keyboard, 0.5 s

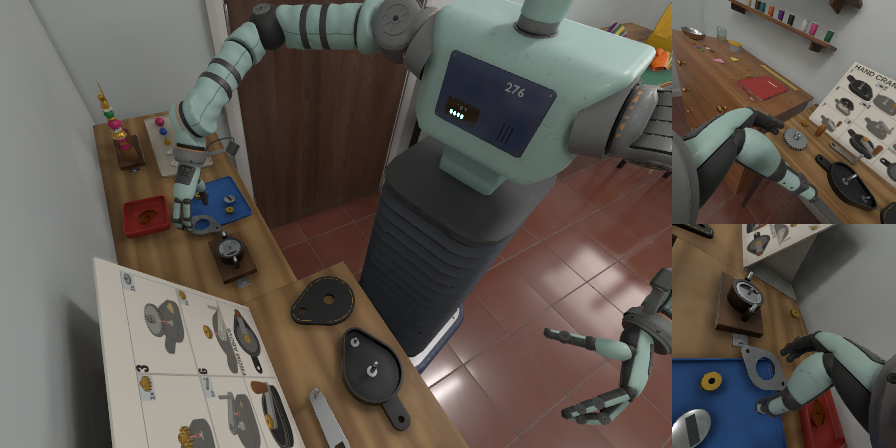R -267 566 498, 0 100 0, -23 0 -97, 67, tips 13 0 104, 20 79 105, 5 79 105. L 341 447 142, -88 45 12, 4 -19 98, 81, tips 13 10 103, 18 -89 104, 3 -89 105. Base. Camera 601, 6 76 65, 100 -8 0

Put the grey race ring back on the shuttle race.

R> d12 f10 s9 q2 x1
